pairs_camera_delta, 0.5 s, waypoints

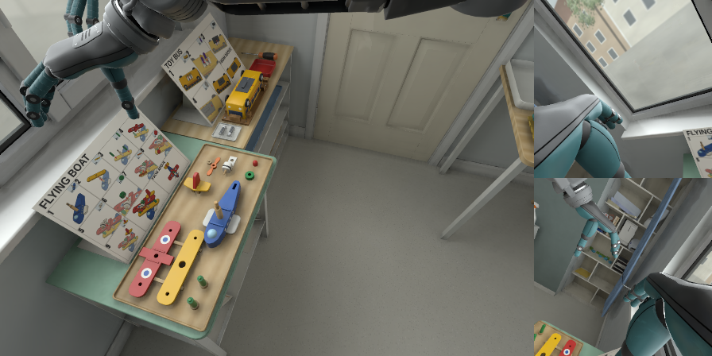R -310 -280 591, 0 82 57, -34 53 -78, 96, tips 15 -12 123, 21 106 124, 4 106 125, -13 107 122. L -264 -101 438, -28 67 69, 91 -5 42, 96, tips 15 12 123, 21 -106 124, 4 -106 125, -13 -107 122. Base. Camera 867, -3 -59 -81

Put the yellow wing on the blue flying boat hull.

R: position x=+4 y=+73 z=+100 index index_x=+0 index_y=+0 index_z=+0 ring ring_x=+0 ring_y=+0 ring_z=+0 | L: position x=+4 y=+74 z=+100 | base forward=+0 left=+0 turn_left=+0.0
